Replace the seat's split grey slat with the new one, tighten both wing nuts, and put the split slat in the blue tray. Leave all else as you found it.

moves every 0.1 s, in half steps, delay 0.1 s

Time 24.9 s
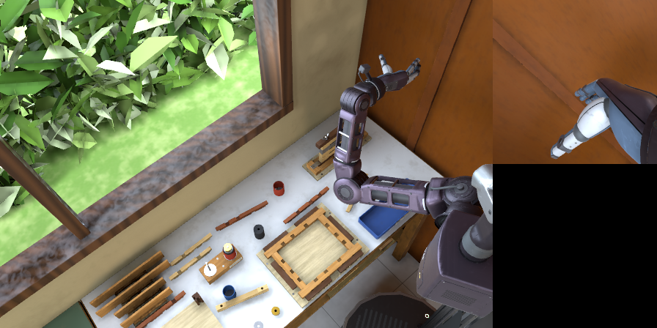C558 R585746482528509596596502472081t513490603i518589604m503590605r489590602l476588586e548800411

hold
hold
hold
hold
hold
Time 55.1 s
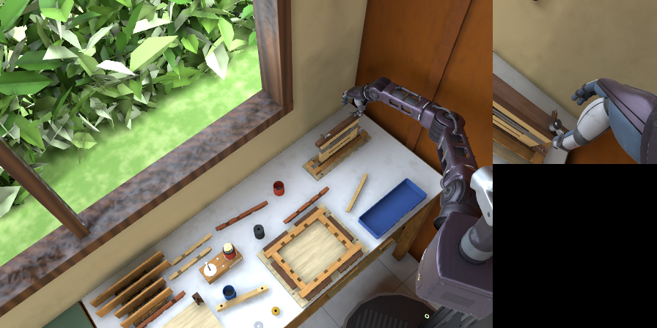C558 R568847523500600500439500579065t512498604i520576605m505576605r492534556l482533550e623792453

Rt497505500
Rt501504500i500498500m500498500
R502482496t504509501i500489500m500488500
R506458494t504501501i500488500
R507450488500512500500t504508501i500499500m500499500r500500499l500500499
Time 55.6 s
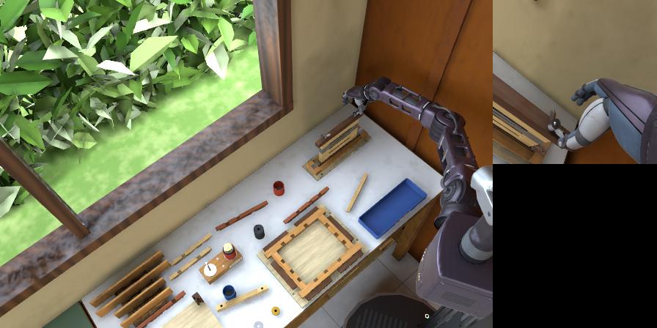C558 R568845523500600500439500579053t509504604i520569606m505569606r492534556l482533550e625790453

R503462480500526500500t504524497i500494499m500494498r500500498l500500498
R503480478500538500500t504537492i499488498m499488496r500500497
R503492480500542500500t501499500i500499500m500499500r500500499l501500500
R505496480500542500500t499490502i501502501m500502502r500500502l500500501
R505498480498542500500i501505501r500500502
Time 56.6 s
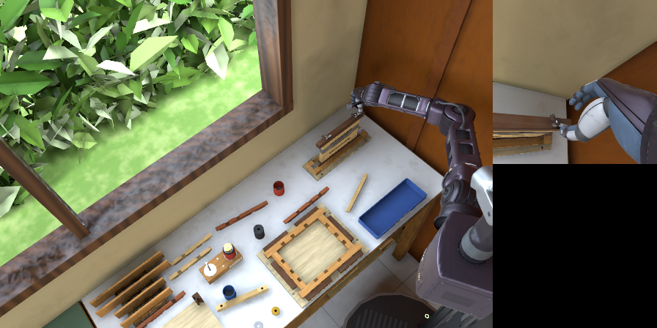C558 R570838515500600500490500599036t512515604i520564606m505563606r492534555l482533550e629785453

hold
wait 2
R500498496
R500500496
R496512496
R490532495500502500500e486522497
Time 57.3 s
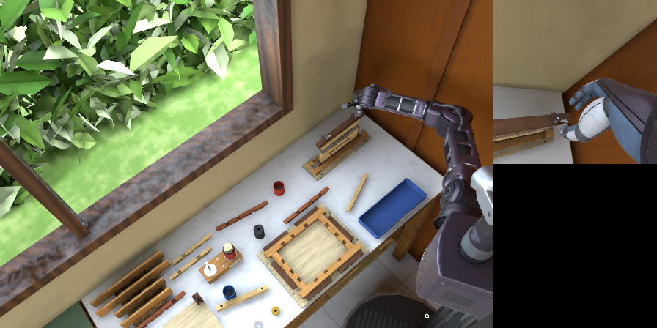C558 R571838514500600500504500600036t512515604i520564606m505563606r492534555l482533550e628787453

R488544495e482526497
R492544497
R496532498
R500514498
hold
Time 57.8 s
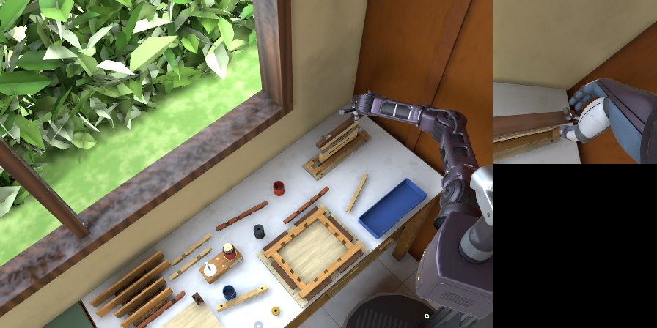C558 R569847513500600500505500600036t512515604i520564606m505563606r492534555l482533550e625792453

hold
hold
Rt501509500i498495500m498495500
Ri499496500m498494499
Rt500509501i499492499m498492498
Rt501509500i500492498m500492497
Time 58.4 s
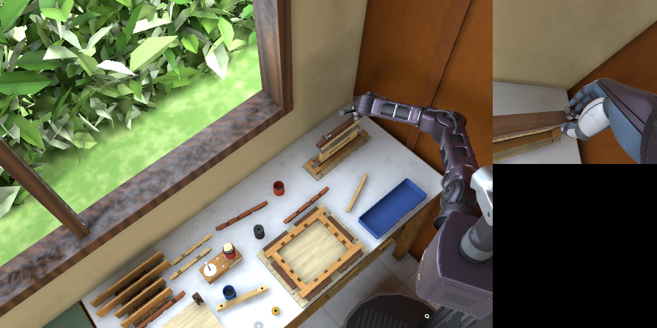C558 R569847513500600500505500600024t513522605i519560606m503558605r492534555l482533550e625792452

Rt501510499i500492498m500493497
Rt502511499i499493499m500493498
Ri499494499m500494498
Rt501508498i499494498m501494498
Rt500512497i499493498m501494498
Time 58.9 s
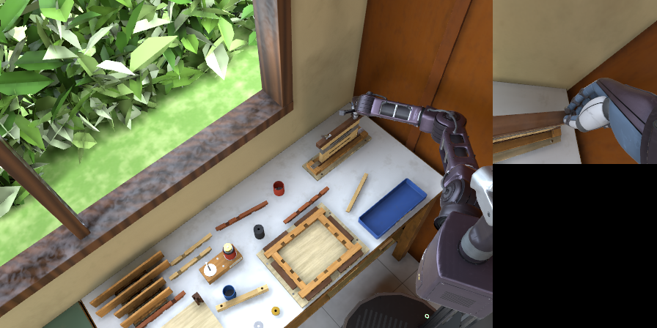C558 R569847513500600500505500600006t514531605i518551604m503550602r492534555l482533550e625792452

Rt500512496
Rt499514495
Rt498514495i500494498
Rt498514495
R500498498500494500500
R500496498500486500500
R500492498500482500500
R500490498500486500500
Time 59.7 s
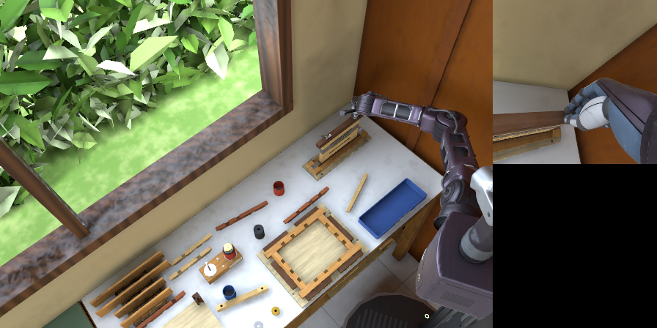C558 R569847513500600500499500600005t514532605i519551604m503550603r492534555l482533550e626791453

R500484498500492500500
R500478498
R500470496
R500464496
R502474494t498498500
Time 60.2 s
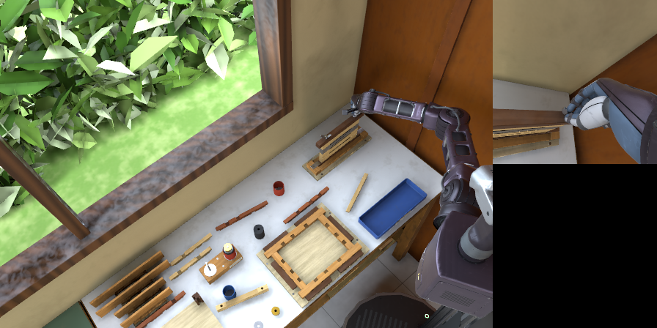C558 R569843513500600500494500600000t512540603i518547603m504546601r492534555l482533550e627788453

R500486498
hold
hold
hold
R500498502502486500500t501488501i502510503m501511505
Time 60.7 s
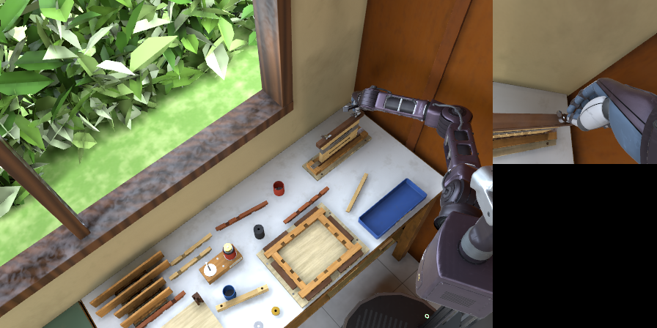C558 R569841513500600500494500600000t511536603i518545603m504545601r492534555l482533550e628787453

R498498506502472500500t501475501i501518503m500521505
R499496510500464500500t501469501i501525503m501525504
R497496510500464500500i501521500m501521500
R497496510500464500500
R499496510502464500500
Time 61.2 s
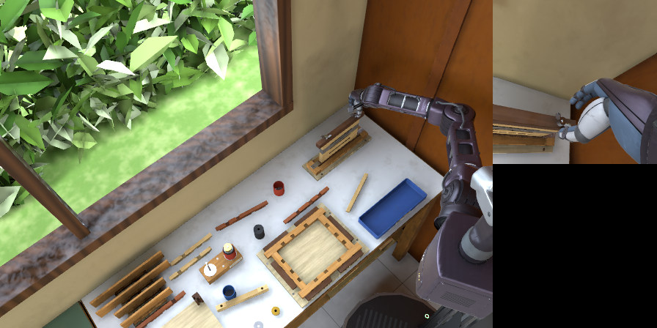C558 R569840515500600500475500597050t512508605i520570606m505570606r492534555l482533550e629785453

R499496510500464500500i500502500
R499498510500464500500
R497498508500464500500
R497498508500466500500
R496496504500476500500
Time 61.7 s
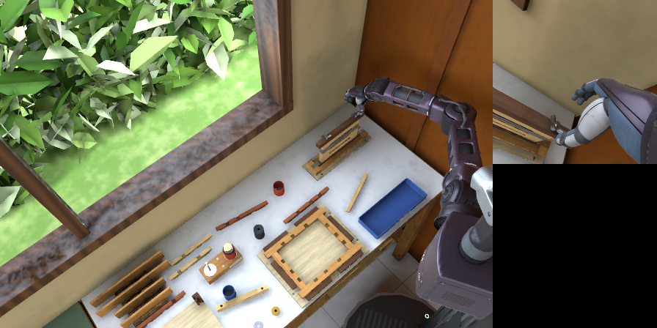C558 R568840518500600500445500583060t512503605i520576605m505576605r492534555l482533550e629784454

hold
hold
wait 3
R502500498
hold
hold
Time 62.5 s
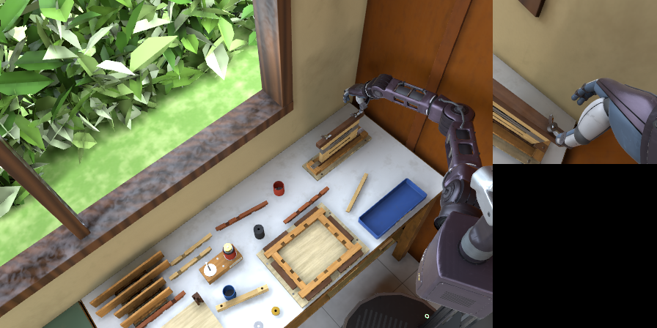C558 R568840519500600500439500579060t512503605i520576605m505576605r492534555l482533550e629785454

hold
R494514494
R490528493
R490536493
R496530498
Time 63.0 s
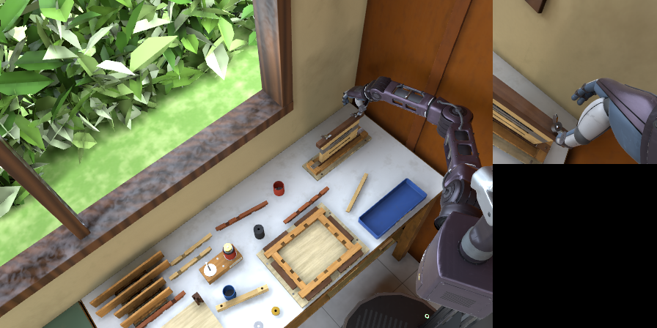C558 R567844519500600500439500579060t512503605i520576605m505576605r492534555l482533550e627788453

R500520506
R505508516
R503500520
R499498522
R495500518
